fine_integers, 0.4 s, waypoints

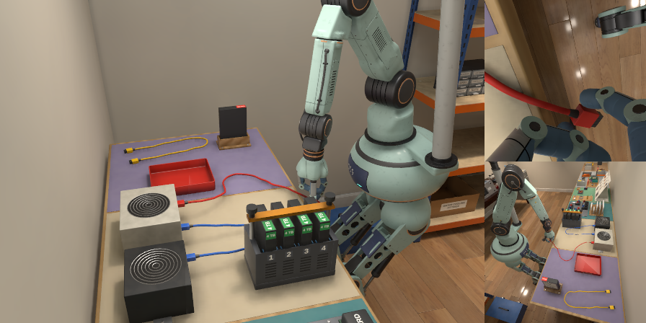R 270 143 -3, 1 1 -100, -74 68 0, 36, tips 0 28 103, 21 12 146, -22 12 146. Base. Camera 693 1175 757, -17 -85 -49, -98 21 -2
26968,14329,-297,-12591,28653,14,3608,0,2849,10257,2140,1235,14634,-2161,1242,14622,0,0,0

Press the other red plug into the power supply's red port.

26964,14331,-289,-12592,28652,13,1606,0,2838,10155,835,504,14693,-825,466,14668,-34,5,0
